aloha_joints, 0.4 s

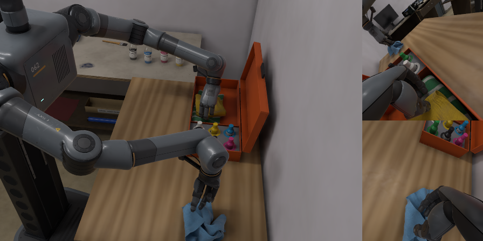R joints 69 23 -70 55 74 -80 -33, 641 -110 85, -13 -60 -79, 17 77 -61, 28, tips 16 25 124, 26 69 125, 6 69 125, -13 40 67. L joints 29 58 -31 74 97 -77 -83, 547 382 40, 0 8 -100, -6 99 8, 15, tips 17 -31 124, 25 -62 124, 6 -63 125, -13 -40 67. Torso joints 708. Base. Camera 749 -743 1027, -19 71 -67, 95 30 4
[0.514, 1.012, -0.544, 1.284, 1.694, -1.343, -1.446, 0.16, 0.017, -0.031, 0.124, 0.025, -0.062, 0.124, 0.006, -0.063, 0.125, -0.013, -0.040, 0.067, 1.199, 0.395, -1.215, 0.957, 1.297, -1.402, -0.583, 0.29, 0.016, 0.025, 0.124, 0.026, 0.069, 0.125, 0.006, 0.069, 0.125, -0.013, 0.040, 0.067, 0.708, 0.000, 0.000, 0.000]

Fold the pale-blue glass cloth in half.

[0.509, 1.037, -0.529, 1.326, 1.704, -1.356, -1.416, 0.16, 0.017, -0.031, 0.124, 0.025, -0.062, 0.124, 0.006, -0.063, 0.125, -0.013, -0.040, 0.067, 1.199, 0.394, -1.215, 0.957, 1.297, -1.402, -0.583, 0.29, 0.016, 0.024, 0.124, 0.025, 0.069, 0.125, 0.006, 0.069, 0.125, -0.013, 0.040, 0.067, 0.708, 0.000, 0.000, 0.000]
